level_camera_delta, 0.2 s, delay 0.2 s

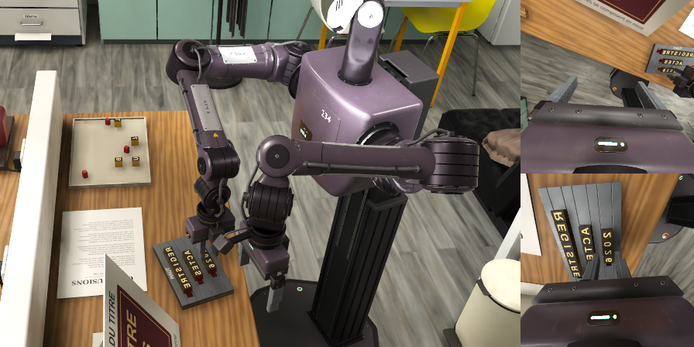R -14 1147 1050, 0 100 0, 88 0 47, 27. L 87 904 762, 0 100 0, -46 0 89, 110. Base. Camera 2029, 6 64 77, 99 -10 0

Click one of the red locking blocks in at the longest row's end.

R440495595500482500500 L499500501 B500500500
